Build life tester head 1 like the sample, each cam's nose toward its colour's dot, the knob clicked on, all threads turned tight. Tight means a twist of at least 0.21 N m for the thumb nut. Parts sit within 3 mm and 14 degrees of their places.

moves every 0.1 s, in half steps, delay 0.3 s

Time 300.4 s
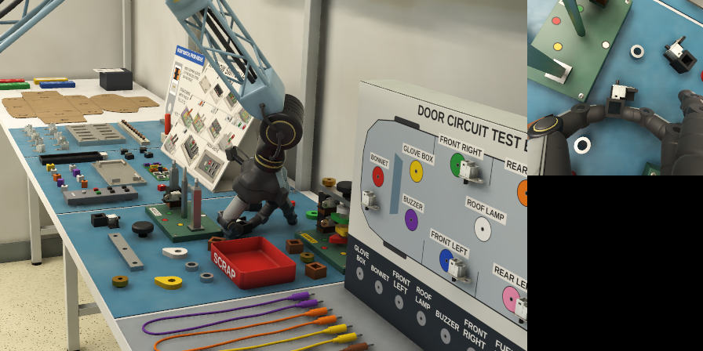C517 R494639621477591534569490572022t500474657i530607670m500520659r470614666e436492566

R480440495498508504500
R459418490496516506500i500496502r500495503
R439402485494522508500i500496501r500494503
R429400483492526510500
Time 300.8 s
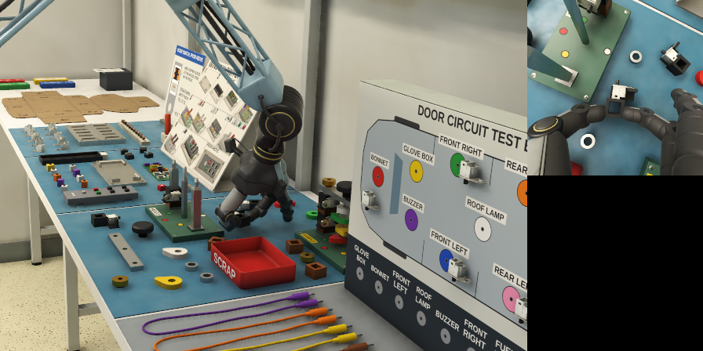C517 R493633621476591534570492571022t500474657i530599674m500520659r470606671e434490566

R429408481493528512500
R439434483495524512500r500496502
R449460486496518510500
R465484490496512508500
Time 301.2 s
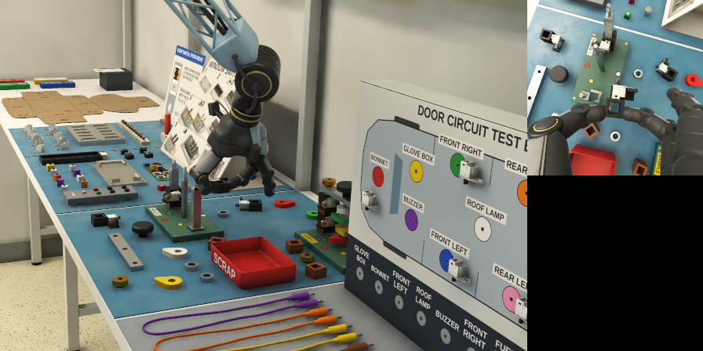C517 R479612617477591535583500556022t500474657i530594676m500520659r470600674e414472561

R478492493498508504500
R488498497498504502500r500498501
R496498500
R500500502500500502500
